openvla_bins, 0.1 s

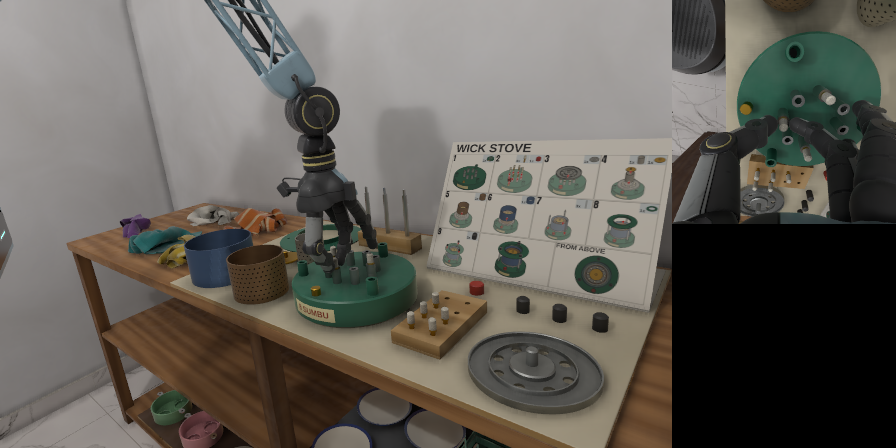R -3 66 842, 14 94 32, 54 -34 77, 15, tips 0 -21 175, 30 97 175, 0 17 178, -30 97 175. Camera 419, -12 -95 -28

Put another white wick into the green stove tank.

128 128 128 128 128 128 37 128 128 128 128 131 126 128 128 128 128 131 126
